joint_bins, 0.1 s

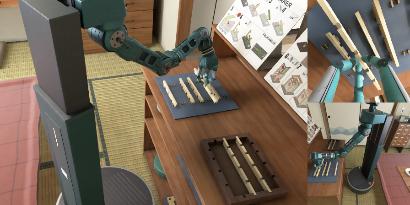R joints -1 43 66 -41 -102 -105, 604 -63 824, 0 0 -100, -8 100 0, 3, tips 0 -6 151, 14 8 153, -6 3 151. Torso joints 593. Base. Camera -449 -806 1724, 53 56 -64, 75 -66 4

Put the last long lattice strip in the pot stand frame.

138 123 143 128 124 114 41 128 128 128 128 128 128 128 128 128 128 128 128 128
